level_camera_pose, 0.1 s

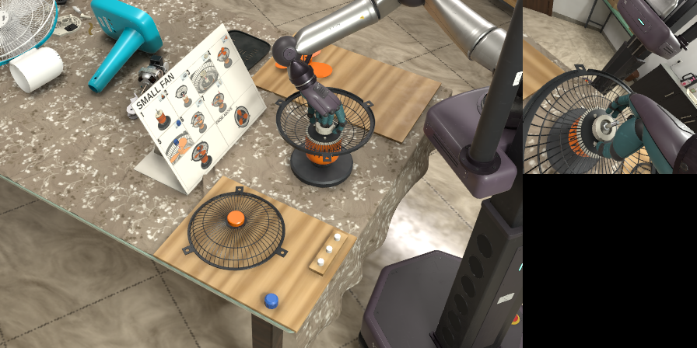R 164 1227 1311, -1 100 -1, 87 0 -49, 56, tips 15 11 124, 24 82 126, 6 82 125, -10 41 64, -22 40 57. Base. Camera 1391, 0 74 68, 100 1 0
R541807578499600499587500451056t500500500i500500500m500500500r500500500l500500500 B500500500

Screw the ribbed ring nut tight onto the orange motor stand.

R541807578500600500600500504056t500499500r500500501
